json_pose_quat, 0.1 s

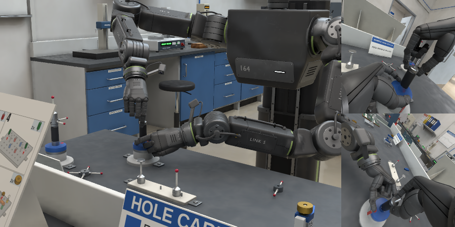R 503 -160 112, 0 0 -100, 71 70 0, 7, tips 11 25 105, 13 51 105, 6 38 60, -8 34 54, -18 34 48. L 499 -152 55, -11 -91 -41, -99 13 -2, 23, tips 18 -16 105, 17 -64 105, 5 -38 53, -8 -36 48, -18 -35 43. Base. Camera 1348 604 416, -76 -60 -24, -62 78 1
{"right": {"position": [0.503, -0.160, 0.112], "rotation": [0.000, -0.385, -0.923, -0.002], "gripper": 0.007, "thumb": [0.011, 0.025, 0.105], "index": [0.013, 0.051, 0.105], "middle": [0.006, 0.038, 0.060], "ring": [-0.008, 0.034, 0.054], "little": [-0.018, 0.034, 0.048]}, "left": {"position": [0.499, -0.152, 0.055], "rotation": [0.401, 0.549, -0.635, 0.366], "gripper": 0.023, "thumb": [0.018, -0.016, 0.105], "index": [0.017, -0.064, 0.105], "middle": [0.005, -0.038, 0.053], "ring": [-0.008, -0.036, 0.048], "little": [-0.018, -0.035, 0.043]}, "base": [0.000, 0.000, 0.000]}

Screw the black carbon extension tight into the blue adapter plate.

{"right": {"position": [0.504, -0.160, 0.111], "rotation": [0.001, -0.386, -0.923, -0.002], "gripper": 0.014, "thumb": [0.012, 0.020, 0.105], "index": [0.012, 0.057, 0.105]}, "left": {"position": [0.498, -0.154, 0.044], "rotation": [0.403, 0.556, -0.635, 0.354], "gripper": 0.007, "thumb": [0.013, -0.023, 0.103], "index": [0.013, -0.057, 0.104], "middle": [0.005, -0.038, 0.054]}}
